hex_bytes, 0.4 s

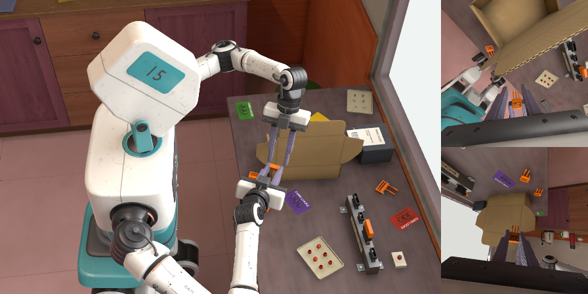R 140 1348 1072, 32 37 87, -94 -1 35, 26. L 156 1357 1120, -13 93 -34, 94 0 -34, 37. Base. Camera 2339, -1 76 65, 100 1 0

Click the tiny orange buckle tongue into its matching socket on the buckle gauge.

948424798B32A14A82E127847F7407800800800B6B800800800
